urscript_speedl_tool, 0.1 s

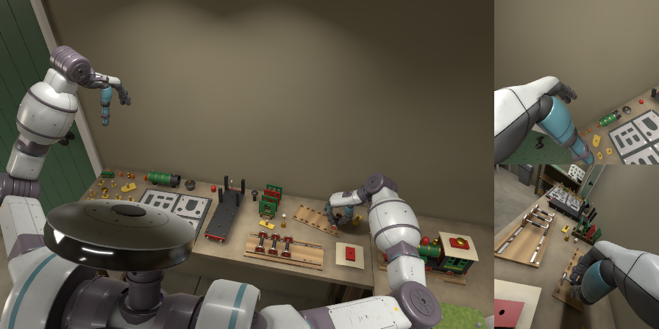R 370 1054 909, 0 100 -1, -88 0 48, 9, tips 21 42 153, 34 72 154, 9 72 154. L -467 640 1061, 0 100 0, -21 0 -98, 119, tips 22 14 152, 33 -129 154, 9 -130 154. Base. Camera 1115, 0 64 77, 100 -1 0

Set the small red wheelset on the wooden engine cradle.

speedl(in_tool([0.234, 0.084, -0.041, 0.02, 0.03, -0.39]), a=5) # right
rq_move(255) # right
set_thumb([0.000, 0.000, 0.000]) # right
set_index([0.000, 0.000, 0.000]) # right
set_middle([0.000, 0.000, 0.000]) # right
speedl(in_tool([0.000, 0.000, 0.000, 0.00, 0.00, 0.00]), a=5) # left
rq_move(0) # left
set_thumb([0.000, 0.000, 0.000]) # left
set_index([0.000, 0.000, 0.000]) # left
set_middle([0.000, 0.000, 0.000]) # left
set_base([0.000, 0.000, 0.00])
